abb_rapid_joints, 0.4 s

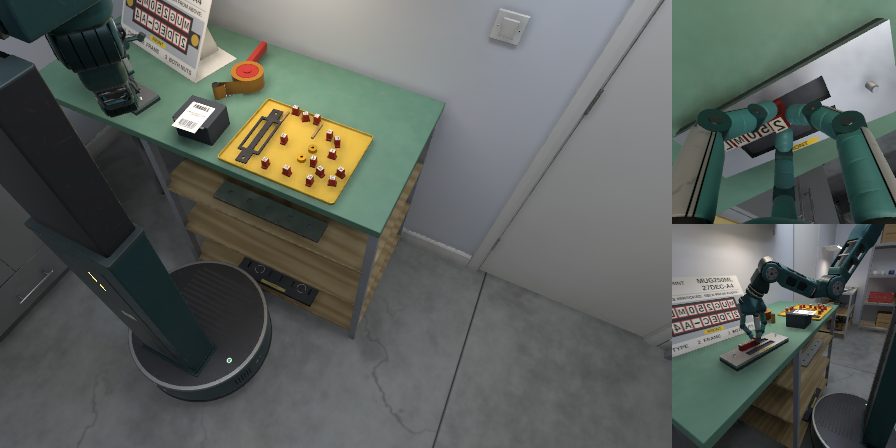R joints -55 30 82 -21 -79 -149, 402 401 949, -2 -1 -100, -93 -38 2, 14, tips 0 -17 153, 9 5 150, -16 9 153. Torso joints 756. Base. Camera -354 -683 1836, 52 21 -82, 44 -90 5
MoveAbsJ [-55.4,30.3,82.2,-20.6,-79.2,-149.0], vmax, fine, tool0;
g_MoveTo 14.0;
Set_thumb [0.0,-16.6,153.0];
Set_index [9.5,5.5,149.8];
Set_middle [-15.9,9.2,152.6];
Set_torso [756.0];
Set_base [0.0,0.0,0.0];

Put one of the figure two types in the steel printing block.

MoveAbsJ [-55.6,30.2,80.8,-20.8,-77.9,-148.4], vmax, fine, tool0;
g_MoveTo 0.3;
Set_thumb [0.0,-12.4,150.5];
Set_index [9.1,5.6,149.6];
Set_middle [-9.7,5.6,149.6];
